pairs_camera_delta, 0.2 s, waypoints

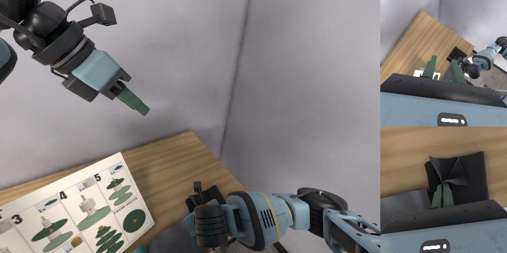R 39 324 480, -3 47 88, 89 -39 24, 3. L -118 -46 284, 37 44 82, 75 38 -54, 35. Base. Head -6 34. Camera 1368, 0 -82 -57

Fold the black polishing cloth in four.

R: position x=-6 y=+3 z=-2 rotation rx=+5.3 ry=+6.0 rz=-8.8 grip=-3 | L: position x=+0 y=+0 z=+0 rotation rx=-0.1 ry=+0.0 rz=+0.1 | base forward=+0 left=+0 turn_left=+0.0
